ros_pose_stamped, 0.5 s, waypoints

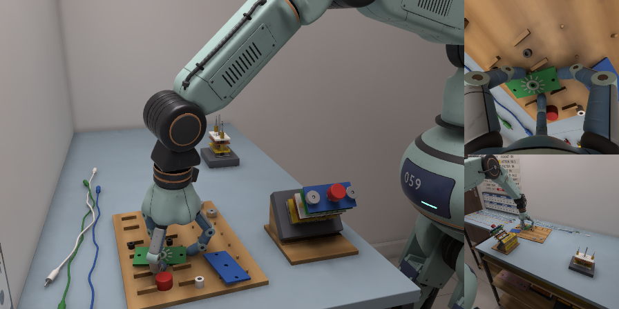R 640 35 17, 5 -16 -99, -48 86 -16, 55, tips 0 -36 138, 31 17 137, -31 18 137. Base. Camera 708 654 405, -26 -91 -32, -96 28 0
pose: {position: {x: 0.6405, y: 0.0352, z: 0.0175}, orientation: {x: -0.246, y: 0.966, z: -0.084, w: 0.002}}
gripper: {position: 0.0555}
thumb: {thumb_x: 0.0000, thumb_y: -0.0361, thumb_z: 0.1380}
index: {index_x: 0.0306, index_y: 0.0175, index_z: 0.1369}
middle: {middle_x: -0.0311, middle_y: 0.0178, middle_z: 0.1366}
base: {forward: 0.0000, left: 0.0000, turn_left: 0.000}

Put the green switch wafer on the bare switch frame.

pose: {position: {x: 0.6397, y: 0.0336, z: 0.0112}, orientation: {x: -0.246, y: 0.965, z: -0.086, w: -0.001}}
gripper: {position: 0.0335}
thumb: {thumb_x: 0.0000, thumb_y: -0.0321, thumb_z: 0.1368}
index: {index_x: 0.0226, index_y: 0.0129, index_z: 0.1319}
middle: {middle_x: -0.0235, middle_y: 0.0134, middle_z: 0.1319}
base: {forward: 0.0001, left: 0.0000, turn_left: 0.000}
